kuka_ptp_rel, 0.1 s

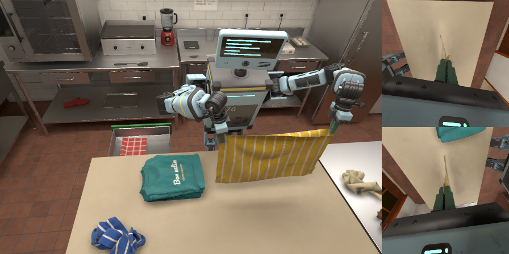R joints 124 37 -77 81 112 -106 -38, 494 -192 1274, 1 23 -97, -100 0 -1, 2. L joints 154 43 -121 81 -60 97 107, 493 328 1290, 9 0 -100, 97 -24 9, 3. Torso joints 489. Base. Camera 1210 -435 2004, -74 10 -67, 11 99 3

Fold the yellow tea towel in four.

R: PTP_REL {A1 -0.01, A2 0.00, A3 0.00, A4 -0.07, A5 -0.03, A6 -0.03, A7 -0.07}
R: GRIP(0.0)
L: PTP_REL {A1 0.04, A2 0.26, A3 -0.08, A4 0.02, A5 -0.12, A6 0.01, A7 0.11}
L: GRIP(4.0)
